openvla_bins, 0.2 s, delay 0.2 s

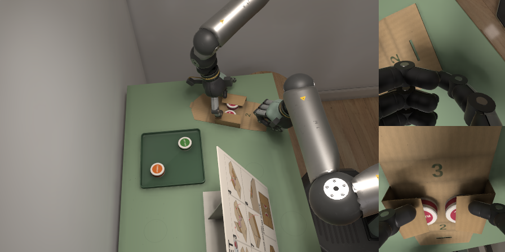R 116 -73 1165, 32 58 75, 25 -82 52, 56, tips 0 -37 134, 23 103 129, 0 36 136, -23 103 129. L 264 -6 1104, -11 28 95, 71 70 -12, 0, tips 0 0 145, 23 -11 108, 0 -11 108, -23 -11 108. Camera 955, -6 -56 -82

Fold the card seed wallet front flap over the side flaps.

128 128 128 128 128 128 119 128 128 128 128 128 128 128 128 128 128 128 128 129 129 128 129 127 122 0 128 128 128 128 128 128 128 128 128 128 128 128
